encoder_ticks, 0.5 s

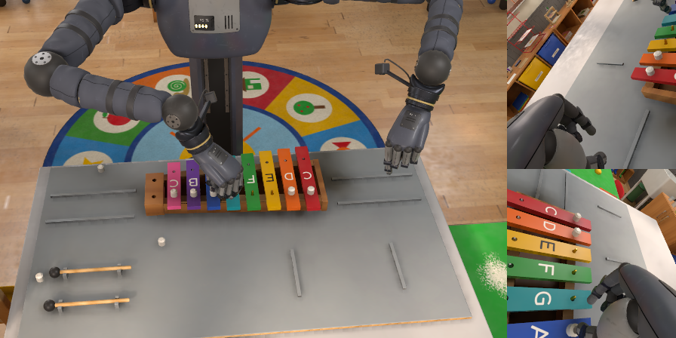R joints 83 28 -88 96 79 -58 9, 529 0 90, -4 -9 -99, 48 87 -10, 15, tips 14 25 124, 15 67 125, 6 43 74, -10 40 66, -22 39 60. L joints 107 79 -110 102 101 -50 -14, 519 375 142, 0 0 -100, -84 55 0, 14, tips 15 -27 124, 15 -68 126, 6 -43 74, -10 -40 66, -22 -39 59. Torso joints 634. Camera 1476 -10 1104, -70 6 -71, 7 100 1
2990,2363,1042,3139,2945,1386,2145,15,14,25,124,15,67,125,6,43,74,-10,40,66,-22,39,60,3267,2947,794,3212,3195,1479,1889,14,15,-27,124,15,-68,126,6,-43,74,-10,-40,66,-22,-39,59,634

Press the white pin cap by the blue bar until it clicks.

2987,2367,1043,3144,2944,1386,2146,12,16,29,124,15,66,126,6,43,74,-10,40,65,-21,39,60,3268,2945,795,3210,3196,1477,1889,14,15,-27,124,15,-68,126,6,-43,74,-10,-40,66,-21,-39,59,633
